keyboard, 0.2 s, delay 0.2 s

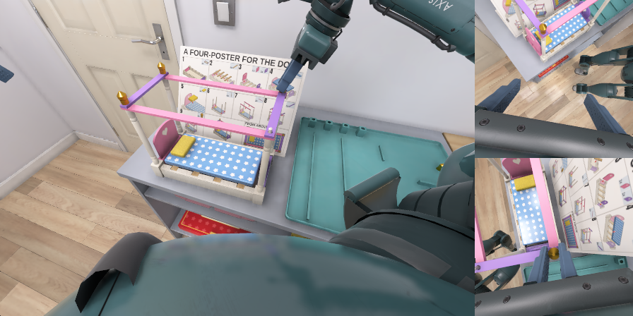R 106 212 407, -35 93 12, 30 -1 95, 17. L -366 142 250, 41 90 18, 39 0 -92, 110. Base. Head -27 49. Camera 495, 0 76 65, 100 0 0

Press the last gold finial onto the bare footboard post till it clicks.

R> f1 s1 z15
